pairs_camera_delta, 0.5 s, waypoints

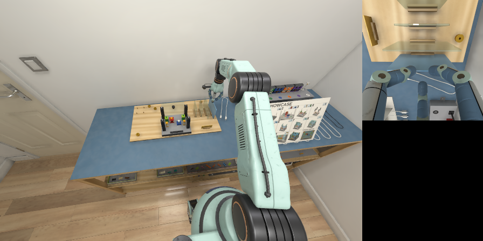R 238 -157 884, 0 61 79, 38 -73 56, 26, tips 0 -22 146, 18 10 146, -18 11 147. Base. Head -7 53. Camera 764, 0 -60 -80

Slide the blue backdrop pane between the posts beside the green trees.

position x=+3 y=+34 z=+44 rotation rx=+0.3 ry=-0.1 rz=+0.1 grip=-1 thumb thumb_x=+0 thumb_y=+1 thumb_z=+0 index index_x=+0 index_y=+0 index_z=+0 middle middle_x=+0 middle_y=+0 middle_z=+0 | base forward=+0 left=+0 turn_left=+0.0
